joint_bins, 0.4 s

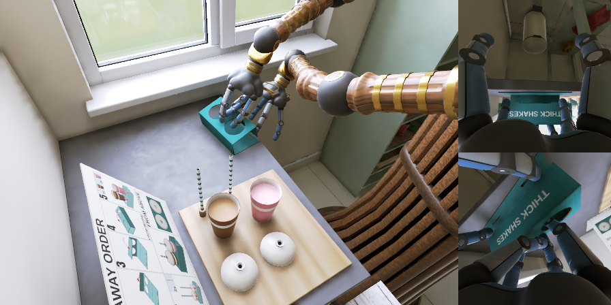R joints 84 68 -113 126 50 -58 18, 580 -288 928, 41 27 -87, 73 47 49, 0, tips 0 25 160, 32 5 189, -1 30 188, -32 4 189. L joints -45 59 -83 48 31 -100 85, 481 -357 834, 54 35 -77, -84 29 -46, 195, tips 0 110 179, 110 0 179, 0 -109 179, -109 0 180. Torso joints 433. Base. Camera 630 488 1585, -4 -67 -74, -100 5 1

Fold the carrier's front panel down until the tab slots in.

129 128 128 128 128 129 127 0 128 129 128 128 128 128 128 126 127 128 128 128 129 129 129 131 128 126 128 255 128 128 128 128 128 128 128 128 128 128 128 128 128 128 128 128
